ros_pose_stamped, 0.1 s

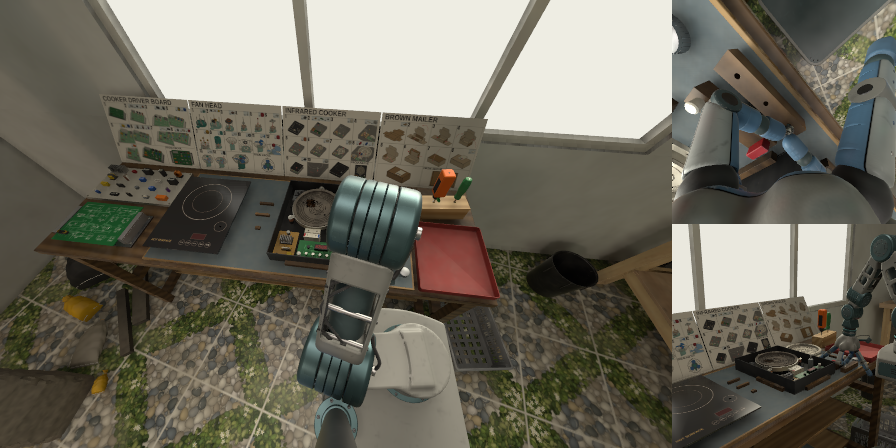R 325 96 29, 7 0 -100, 0 100 0, 3, tips 0 -11 127, 120 0 142, 0 11 126, -120 0 142. Base. Head 3 55. Camera 12 167 761, 57 3 -82, 5 -100 0
pose: {position: {x: 0.3251, y: 0.0959, z: 0.0292}, orientation: {x: 0.000, y: 0.999, z: 0.000, w: 0.037}}
gripper: {position: 0.0029}
thumb: {thumb_x: 0.0000, thumb_y: -0.0107, thumb_z: 0.1270}
index: {index_x: 0.1202, index_y: 0.0000, index_z: 0.1417}
middle: {middle_x: 0.0000, middle_y: 0.0112, middle_z: 0.1264}
ring: {ring_x: -0.1199, ring_y: 0.0000, ring_z: 0.1419}
base: {forward: 0.0000, left: 0.0000, turn_left: 0.000}
head: {pan: 0.054, tilt: 0.961}

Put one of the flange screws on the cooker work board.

pose: {position: {x: 0.3250, y: 0.0960, z: 0.0261}, orientation: {x: 0.000, y: 0.999, z: 0.000, w: 0.037}}
gripper: {position: 0.0021}
thumb: {thumb_x: 0.0000, thumb_y: -0.0105, thumb_z: 0.1269}
index: {index_x: 0.1201, index_y: 0.0000, index_z: 0.1419}
middle: {middle_x: 0.0000, middle_y: 0.0105, middle_z: 0.1259}
ring: {ring_x: -0.1201, ring_y: 0.0000, ring_z: 0.1416}
head: {pan: 0.053, tilt: 0.959}
